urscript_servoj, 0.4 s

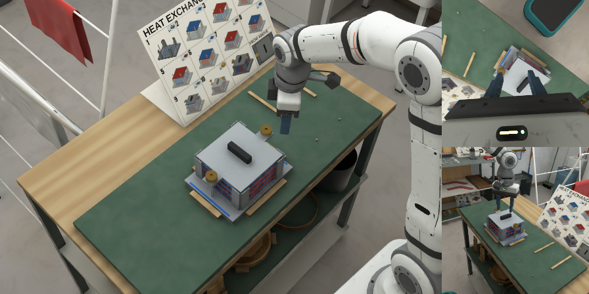R joints 11 16 115 0 48 126, 503 -83 1084, 1 0 -100, -69 73 -1, 50. Torso joints 576. Base. Camera -12 539 2047, 46 -38 -80, -65 -76 -1
servoj([0.1849, 0.2741, 2.0132, -0.0015, 0.8452, 2.1984])
rq_move(139)
set_torso([0.576])
set_base([0.000, 0.000, 0.0000])

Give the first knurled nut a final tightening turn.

servoj([0.1851, 0.2655, 2.0240, -0.0009, 0.8428, 2.1849])
